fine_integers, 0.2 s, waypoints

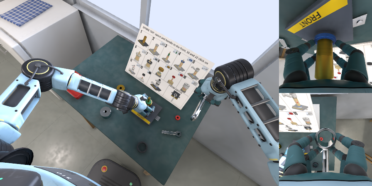R 576 -242 251, 30 -6 -95, -21 -98 0, 40, tips 19 -27 130, 19 29 130, -19 14 129, -19 -14 129. L 520 -33 48, 47 -44 -77, 67 74 -1, 49, tips 18 31 131, 19 -33 131, -19 -20 129, -19 20 129. Base. Camera 193 -96 757, 46 17 -87, 43 -90 5
57556,-24245,25103,30576,-3288,4791,3991,1929,-2735,13018,1857,2876,13016,-1857,1416,12947,-1857,-1392,12931,51993,-3250,4798,8939,23088,-3315,4866,1817,3148,13079,1857,-3338,13108,-1857,-2039,12926,-1857,2029,12942,0,0,0

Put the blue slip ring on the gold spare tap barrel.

57522,-24228,25158,30574,-3285,4755,2502,1871,-65,12038,1857,-1210,10846,-1857,-1119,11629,-1857,1012,11721,51982,-3246,6334,8859,23120,-3285,4810,1817,3248,13079,1857,-3438,13108,-1857,-2083,12899,-1857,2091,12926,-15,-13,-1
